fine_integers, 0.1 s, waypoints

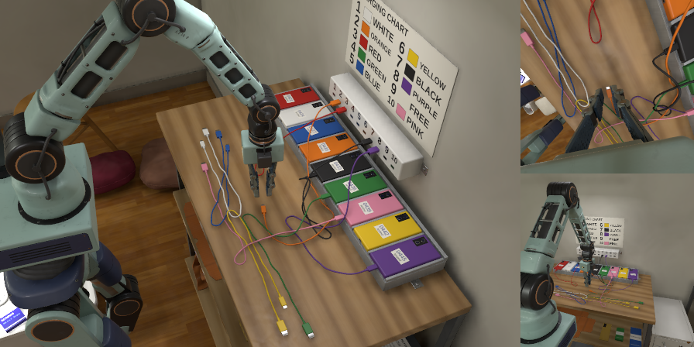R 502 47 66, 1 4 -100, 99 -16 0, 19. Base. Camera 240 -873 1087, 19 68 -71, 96 -28 -1
50218,4660,6586,-23750,-20197,-511,1927,0,0,0

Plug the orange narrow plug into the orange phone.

49766,2251,2950,-23766,-20178,-499,1926,-13,-44,-1
